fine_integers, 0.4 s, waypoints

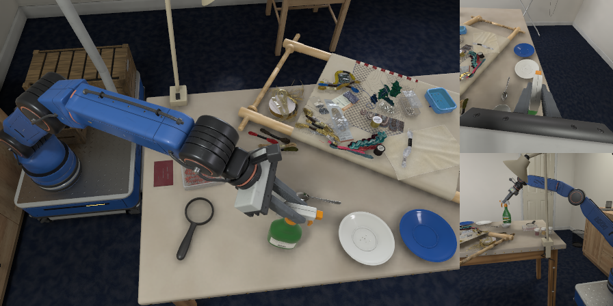R 832 831 218, 24 67 -70, 94 -34 0, 24. Camera 1086 652 893, -53 5 -85, 10 99 0
83193,83087,21822,-20888,-14613,-8712,2388

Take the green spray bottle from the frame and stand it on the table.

83189,83040,21735,-20840,-14561,-8744,24
